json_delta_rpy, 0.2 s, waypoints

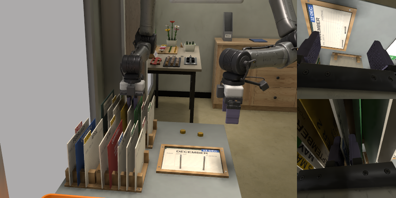R 227 -286 143, 0 0 -100, 3 100 0, 13. L 472 69 216, 0 0 -100, 100 -3 0, 94. Camera 1449 -102 593, -94 -9 -32, -10 100 0

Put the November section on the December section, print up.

{"right": {"position": {"x": -0.1, "y": 0.2, "z": 0.4}, "grip": 0.00}, "left": {"position": {"x": 0.0, "y": 0.1, "z": 0.0}}}
